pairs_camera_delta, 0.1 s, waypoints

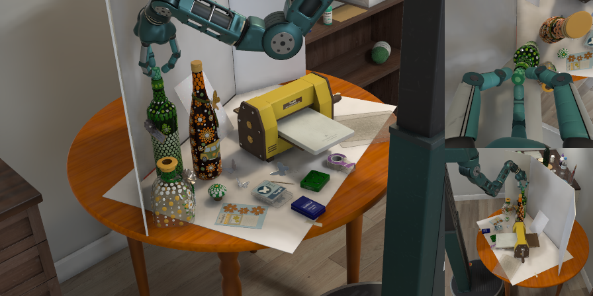R -163 -199 1720, -4 73 68, 52 60 -61, 25, tips 0 -21 152, 18 10 152, -18 10 152. Camera 1074, -8 -85 -53

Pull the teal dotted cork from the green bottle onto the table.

position x=+1 y=+7 z=+4 rotation rx=+0.0 ry=-0.1 rz=+0.0 grip=-7 thumb thumb_x=+0 thumb_y=+2 thumb_z=+0 index index_x=-3 index_y=-2 index_z=+0 middle middle_x=+3 middle_y=-2 middle_z=+0
